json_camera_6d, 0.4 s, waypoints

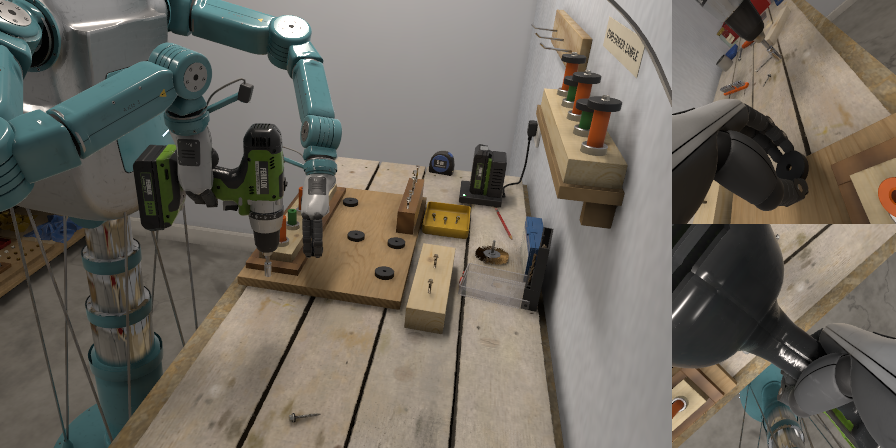R -203 -59 997, 7 29 96, -11 95 -28, 0, tips 15 58 109, 21 44 88, 5 37 78. L -47 41 1176, -3 90 44, -3 -44 90, 33, tips 15 -24 124, 22 -72 125, 4 -72 125. Base. Camera 648, 3 -90 -44
{"right": {"position": [-0.203, -0.059, 0.997], "rotation": [0.991, 0.088, -0.097, -0.112, 0.954, -0.279], "gripper": 0.000, "thumb": [0.015, 0.058, 0.109], "index": [0.021, 0.044, 0.088], "middle": [0.005, 0.037, 0.078]}, "left": {"position": [-0.047, 0.041, 1.176], "rotation": [-0.999, -0.012, -0.038, -0.029, -0.441, 0.897], "gripper": 0.033, "thumb": [0.015, -0.024, 0.124], "index": [0.022, -0.072, 0.125], "middle": [0.004, -0.072, 0.125]}, "base": [0.000, 0.000, 0.000]}

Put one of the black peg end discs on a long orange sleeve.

{"right": {"position": [-0.204, -0.062, 0.994], "rotation": [0.992, 0.072, -0.105, -0.101, 0.948, -0.301], "gripper": 0.000, "thumb": [0.020, 0.090, 0.080], "index": [0.019, 0.033, 0.075], "middle": [0.006, 0.035, 0.069]}, "left": {"position": [-0.095, -0.031, 1.203], "rotation": [-0.999, -0.015, -0.039, -0.028, -0.441, 0.897], "gripper": 0.018, "thumb": [0.016, -0.038, 0.121], "index": [0.021, -0.062, 0.123], "middle": [0.004, -0.067, 0.124]}, "base": [0.000, 0.000, 0.000]}
